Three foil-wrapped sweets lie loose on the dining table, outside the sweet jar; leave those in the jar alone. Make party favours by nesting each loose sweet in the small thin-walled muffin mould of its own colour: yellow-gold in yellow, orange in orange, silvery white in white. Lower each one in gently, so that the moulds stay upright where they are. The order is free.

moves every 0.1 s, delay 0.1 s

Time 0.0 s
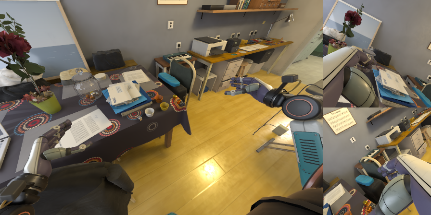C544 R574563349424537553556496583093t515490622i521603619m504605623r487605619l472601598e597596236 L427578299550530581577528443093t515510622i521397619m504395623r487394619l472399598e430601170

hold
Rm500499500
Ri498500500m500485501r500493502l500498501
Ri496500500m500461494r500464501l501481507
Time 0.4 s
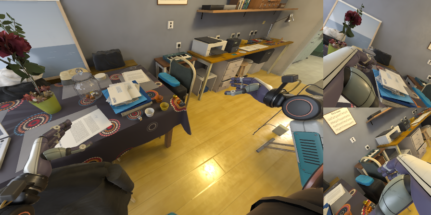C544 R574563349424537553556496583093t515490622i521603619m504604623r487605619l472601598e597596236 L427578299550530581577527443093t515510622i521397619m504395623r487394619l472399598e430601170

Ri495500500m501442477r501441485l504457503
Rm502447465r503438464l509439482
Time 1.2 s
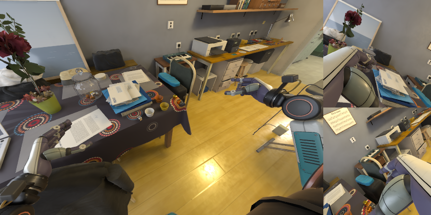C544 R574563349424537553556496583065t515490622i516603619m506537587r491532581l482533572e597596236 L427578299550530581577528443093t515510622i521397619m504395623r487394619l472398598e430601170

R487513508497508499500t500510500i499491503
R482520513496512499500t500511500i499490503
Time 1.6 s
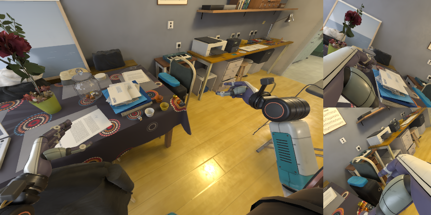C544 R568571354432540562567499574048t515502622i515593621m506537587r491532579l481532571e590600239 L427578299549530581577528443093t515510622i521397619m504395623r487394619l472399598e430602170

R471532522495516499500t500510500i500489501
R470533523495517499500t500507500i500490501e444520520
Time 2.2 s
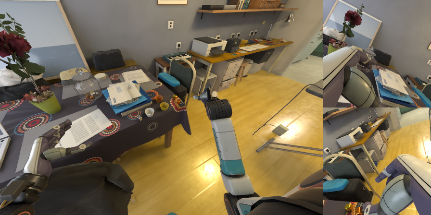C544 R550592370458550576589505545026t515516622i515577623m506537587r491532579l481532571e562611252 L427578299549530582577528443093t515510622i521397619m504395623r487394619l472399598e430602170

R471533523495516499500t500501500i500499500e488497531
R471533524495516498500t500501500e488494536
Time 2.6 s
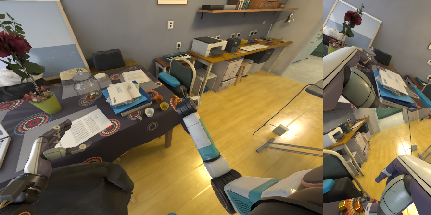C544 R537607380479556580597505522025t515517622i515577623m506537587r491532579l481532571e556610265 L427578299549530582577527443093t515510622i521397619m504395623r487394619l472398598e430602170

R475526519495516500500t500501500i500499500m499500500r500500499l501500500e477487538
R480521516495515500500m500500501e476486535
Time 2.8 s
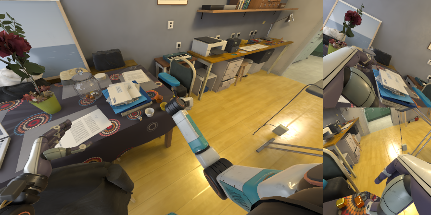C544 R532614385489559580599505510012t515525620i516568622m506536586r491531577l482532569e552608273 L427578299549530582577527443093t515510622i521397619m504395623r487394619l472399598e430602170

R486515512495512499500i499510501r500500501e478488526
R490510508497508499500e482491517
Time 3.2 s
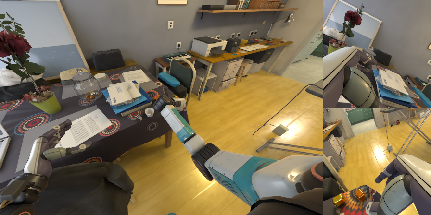C544 R527620390503563578600504493022t515519622i515576623m506536587r491531578l482532570e542603285 L427578299549530582577527443093t515510622i521397619m504395623r487394619l472399598e430602170

hold
R500500501
R502503506500502500500
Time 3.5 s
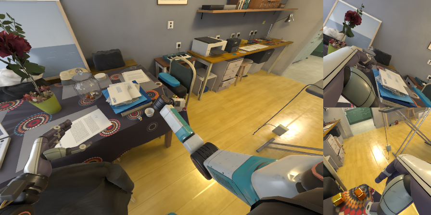C544 R526620390503564577600504493022t515519622i515576623m507536587r491531578l482532570e541602286 L427578299550530581577527443093t515510622i521397619m504395623r487394619l472398598e430602170

R503506512500506500500
R505512520500510500500
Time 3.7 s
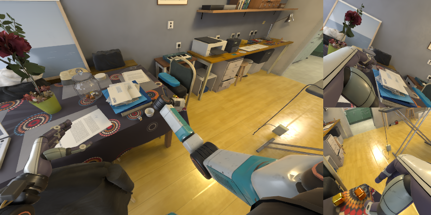C544 R527621391504564577600504492022t515519622i515576623m507536587r491531578l482532570e540602287 L427578299550530581577527443093t515510622i521397619m504395623r487394619l472399598e430602170

R505518525500513501500
R505520525500514501500
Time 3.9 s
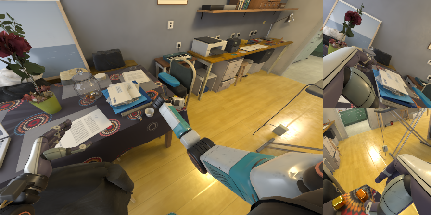C544 R528623395509564577599504484022t515519622i515576623m507536587r491531578l482532570e536599291 L427578299549530581577528443093t515510622i521397619m504395623r487394619l472398598e430601170

R504518520499512500500
R504516515499508500500
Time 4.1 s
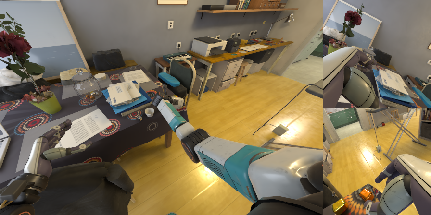C544 R529628401517564575596505474022t515519622i515576623m507536587r491531578l482532570e531592298 L427578299549530581577527443093t515510622i521397619m504395623r487394619l472398598e430601170

R504514510
R504511506500501500500
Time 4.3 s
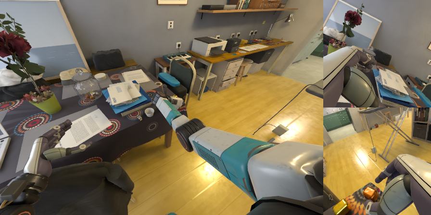C544 R530631404522564574594504468022t515519622i515576623m507536587r491531578l482532570e526586304 L427578299549530582577527443093t515510622i521397619m504395623r487394619l472399598e430602170

R502508503
R501503502
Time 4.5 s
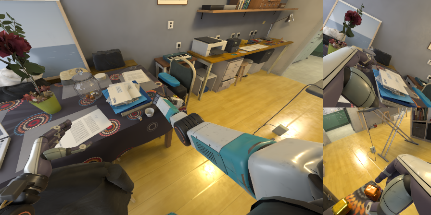C544 R531634406523564573594504467022t515519622i515576623m507536587r491531578l482532570e524582307 L427578299549530582577527443093t515510622i521397619m504395623r487394619l472399598e430601170

hold
hold
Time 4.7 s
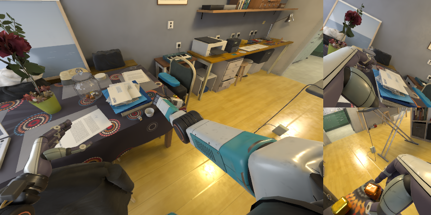C544 R531635406523564574594504467022t515519622i515576623m507536587r491531578l482532570e524581308 L427578299550530581577527443093t515510622i521397619m504395623r487394619l472399598e430601170

R500500499
hold
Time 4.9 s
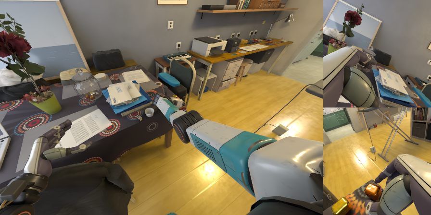C544 R531635406523564573594504467022t515519622i515576623m507536587r491531578l482532570e524581308 L427578299550530581577527443093t515510622i521397619m504395623r487394619l472398598e430602170

hold
Rt500504500i500495500
Rt500505500i500493500
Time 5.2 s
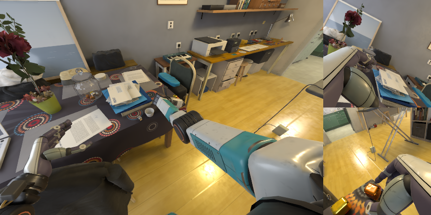C544 R531635406523564573594504467022t515519622i515576623m507536587r491531578l482532570e524581308 L427578299550530581577527443093t515510622i521397619m504395623r487394619l472398598e430601170

Rt500505500i500493500
Rt500504500i500493499
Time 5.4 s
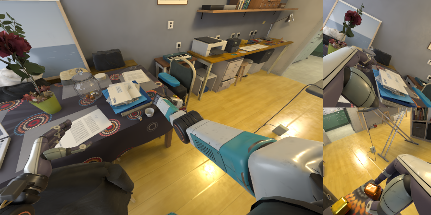C544 R531635406523564573594504467016t515523622i515571623m507536587r491531578l482532570e524581308 L427578299550530581577527443093t515510622i521397619m504395623r487394619l472398598e430601170

Rt500504500i500493499
Rt500504500
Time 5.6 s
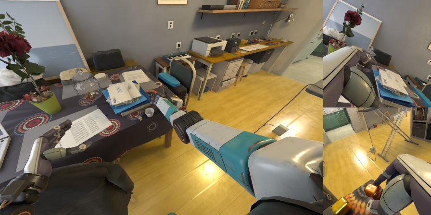C544 R531635406523564573594504467012t515525622i515567623m507536587r491531578l482532570e524581308 L427578299550530581577527443093t515510622i521397619m504395623r487394619l472399598e430601170

Rt500504500i500499500
Rt500503499i500501500m500500499
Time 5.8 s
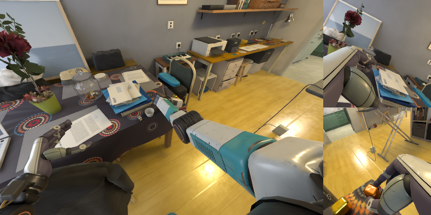C544 R531635406523564573594504467010t515526622i515565622m507536587r491531578l482532570e524581308 L427578299550530581577527443093t515510622i521397619m504395623r487394619l472399598e430601170

Rt501506498i501496499m500498496r500499496l501500497
Rl502499496
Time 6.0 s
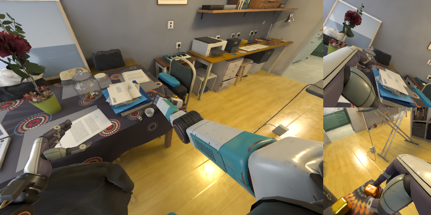C544 R531635406523564573594504467009t515527622i515566623m507536587r491531578l482532570e524581308 L427578299550530581577527443093t515510622i521397619m504395623r487394619l472399598e430601170

R500496500t500505499i501493499m500498496r500499496
R500490500t500505499m500498496r500499496l502499496
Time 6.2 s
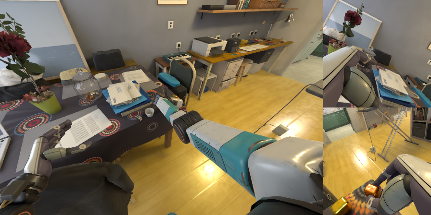C544 R531635406523564573594504467007t516528621i516565622m507535584r492531576l483531567e524581308 L427578299550530581577527443093t515510622i521397619m504395623r487394619l472399598e430601170

R499485500m500498496r500499496l501499496
R498481500500498500500m500499496r500499496l501499496
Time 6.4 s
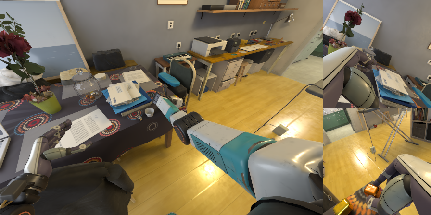C544 R531632406523564573594505467007t515528622i516565623m507534582r492530574l483531565e525582307 L427578299550530581577527443093t515510622i521397619m504395623r487394619l472399598e430601170

R496479501499494501500t501506499m500499496r500499496l501500497
R495481501499490501500m500499496r500499496l501500498
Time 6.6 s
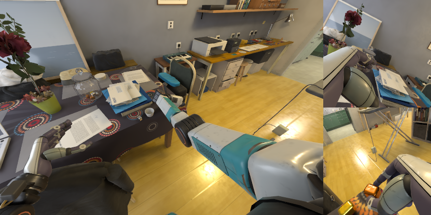C544 R530628407521564574595505469006t515528622i516565623m507533579r492529572l483530563e526584306 L427578299550530581577527443093t515510622i521397619m504395623r487394619l472398598e430601170

R492482501499486501500m500499496r500499496l500501498
R489483501499483501500
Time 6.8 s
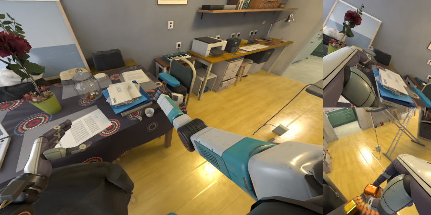C544 R529624407514565574597505477006t515528622i516565623m507533577r492529570l484530561e528587303 L427578299550530581577527443093t515510622i521397619m504395623r487394619l472399598e430601170

R488485502499481501500i501493499m500500497r500500496l500501499
R486488503499481501500e519510493
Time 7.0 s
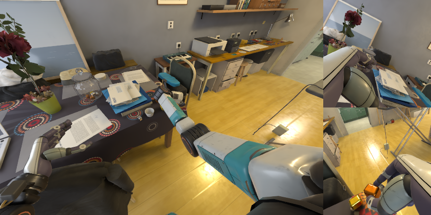C544 R526621407503566575599506491006t515528622i516565623m507532575r492529568l483531560e532591300 L427578299550530581577527443093t515510622i521397619m504395623r487394619l472399598e430601170

R484491503499482502500e520506496
R483494503499482502500t501508498i501492498m500500499r500500497e516504497
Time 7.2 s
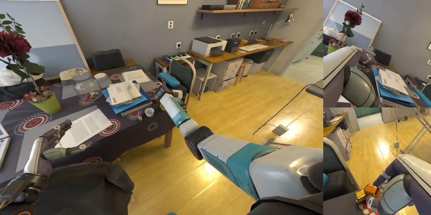C544 R522618408492567574600507505006t515528622i516564623m507532574r492529567l483531559e536593299 L427578299550530581577527443093t515510622i521397619m504395623r487394619l472398598e430601170

R482495503499481501500
R481497503499481501500
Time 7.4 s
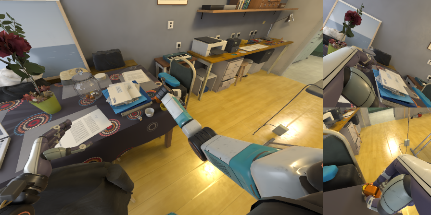C544 R518617409481567572598508518006t515528622i516564623m507532574r492529566l483531559e539594298 L427578299550530581577528443093t515510622i521397619m504395623r487394619l472399598e429602170

R482498503499482502500
R482500503499482502500
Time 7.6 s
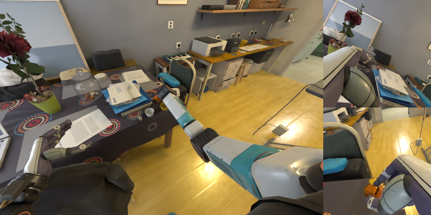C544 R513617409471568568594509532006t515528622i516564622m507533573r492529566l483531559e542595297 L427578299550530581577527443093t515510622i521397619m504395623r487394619l472399598e429601170

R482501504498482501500
R482503504498481501500
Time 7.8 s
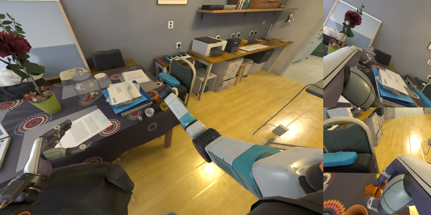C544 R509617410461568562589511544006t515528622i516564622m507533573r492529566l483531559e544595297 L427578299550530581577527443093t515510622i521397619m504395623r487394619l472399598e430601170

R482503504499481502500
R482504504499482502500
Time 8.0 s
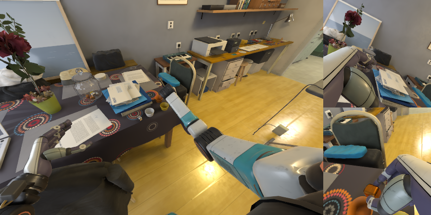C544 R504618410452569555582512556006t515528622i516564622m507533573r492529566l483531559e545594298 L427578299550530581577527443093t515510622i521397619m504395623r487394619l472399598e430601170

R483503504499486502500
R487502503499490501500
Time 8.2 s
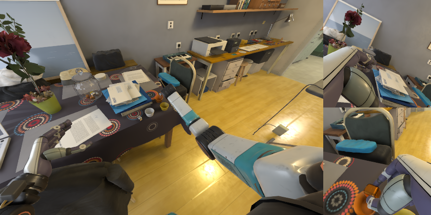C544 R500619411445568548574514566006t515528622i516564622m507533573r492529566l483531559e547593299 L427578299550530581577527443093t515510622i521397619m504395623r487394619l472399598e429601170

R492501501499494500500e504496505
R497501500500498500500
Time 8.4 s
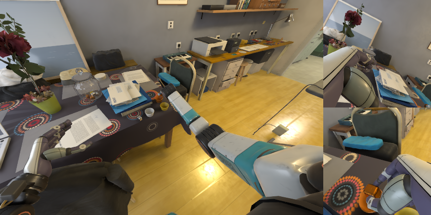C544 R497619412441568544569514571006t515528622i516564622m507533573r492529566l483531559e547592300 L427578299550530581577527443093t515510622i521397619m504395623r487394619l472399598e430601170

hold
hold
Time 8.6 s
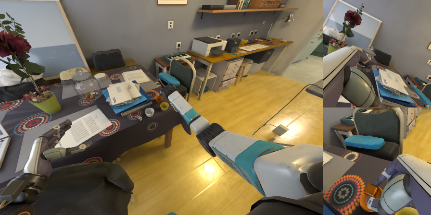C544 R497619412441568543569514571006t515528622i516564622m507533573r492529566l483531559e548592301 L427578299550530581577527443093t515510622i521397619m504395623r487394619l472399598e429602170

hold
R497501503498499499500
R494502507495498497500
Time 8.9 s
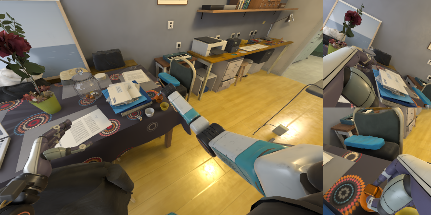C544 R497619412441568543569514571006t515528622i516564622m507533573r492529566l483531559e548592301 L427578299550530581577527443093t515510622i521397619m504395623r487394619l472398598e430602170

R493504509492498494500
R494506508489497492500
